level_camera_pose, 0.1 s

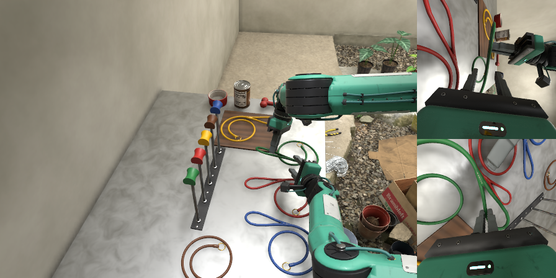R 179 860 831, -26 89 -38, -51 -46 -72, 6. L 241 854 745, -17 34 92, 27 -89 38, 41. Camera 942, -5 69 72, 100 7 0
R545715458474589462449454428006 L560714436483534592527411538041

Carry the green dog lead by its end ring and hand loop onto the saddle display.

R545715458474589462449454428000 L560715439
